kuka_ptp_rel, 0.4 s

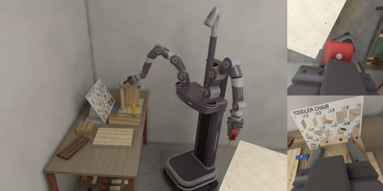R joints 33 29 21 108 -5 -37 2, 525 -477 1035, 75 -43 -51, -49 -87 0, 70. L joints 86 12 23 123 0 21 -35, 83 474 970, 0 0 -100, 77 -64 0, 46. Torso joints 747. Base. Camera 1166 1357 1908, -38 -81 -45, -91 42 0

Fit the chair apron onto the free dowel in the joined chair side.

R: PTP_REL {A1 -0.01, A2 0.92, A3 0.41, A4 -0.50, A5 0.11, A6 -0.75, A7 -0.14}
R: GRIP(59.7)
L: PTP_REL {A1 -0.05, A2 -0.04, A3 0.00, A4 0.04, A5 -0.03, A6 -0.01, A7 0.07}
L: GRIP(35.8)
